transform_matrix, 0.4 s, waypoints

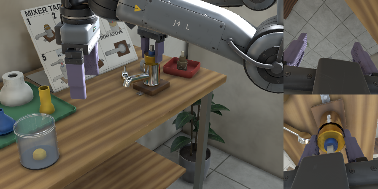R 341 -411 973, 0 0 -100, -79 61 0, 52. L 427 114 1134, 0 0 -100, 0 -100 0, 94. Base. Camera 238 740 1453, 11 -87 -48, -99 -12 0
right matrix: -0.614 -0.789 0.000 0.341 -0.789 0.614 -0.001 -0.411 0.001 -0.001 -1.000 0.973; gripper: 0.052
left matrix: 1.000 0.000 0.001 0.427 0.000 -1.000 0.000 0.114 0.001 0.000 -1.000 1.134; gripper: 0.094
base: 0.000 0.000 0.000

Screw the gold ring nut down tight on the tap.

right matrix: -0.998 -0.055 -0.001 0.341 -0.055 0.998 -0.001 -0.411 0.001 -0.001 -1.000 0.972; gripper: 0.042
left matrix: 1.000 0.000 0.000 0.427 0.000 -1.000 0.000 0.114 0.000 0.000 -1.000 1.134
